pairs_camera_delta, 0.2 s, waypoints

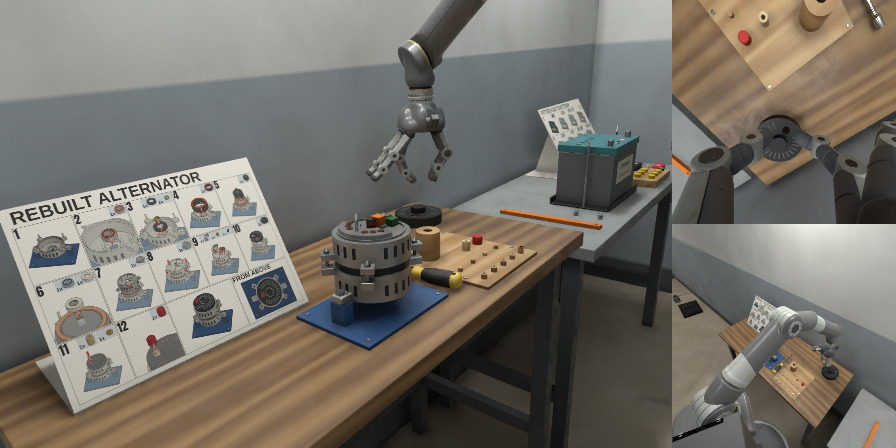R 213 -125 1260, 7 95 30, -99 10 -9, 29, tips 0 -27 176, 30 123 159, 0 25 178, -30 123 159. Base. Camera 433, -7 -95 -31

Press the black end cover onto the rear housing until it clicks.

position x=-1 y=+2 z=+46 rotation rx=+0.5 ry=-0.1 rz=+0.3 grip=+1 thumb thumb_x=+0 thumb_y=+0 thumb_z=+0 index index_x=+0 index_y=+2 index_z=-2 middle middle_x=+0 middle_y=+0 middle_z=+0 ring ring_x=+0 ring_y=+2 ring_z=-2 | base forward=+0 left=+0 turn_left=+0.0
